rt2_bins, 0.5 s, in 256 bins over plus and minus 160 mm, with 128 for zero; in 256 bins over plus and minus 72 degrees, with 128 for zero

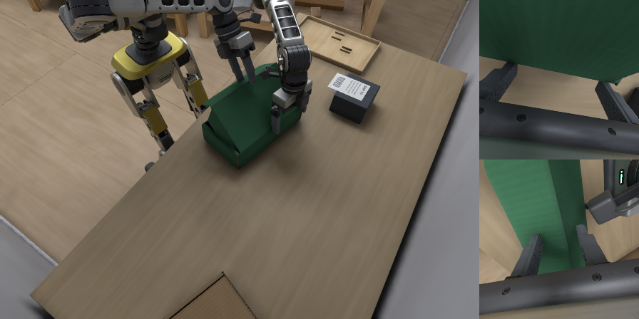R 471 19 1074, 50 0 -87, 87 0 50, 48. L 609 67 977, 8 0 -100, 0 100 0, 110. Base. Camera 947 -458 1696, -39 37 -84, 69 72 0

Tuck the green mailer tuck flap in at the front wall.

0 131 128 91 128 127 127 143 128 128 128 128 128 128 0 128 128 128
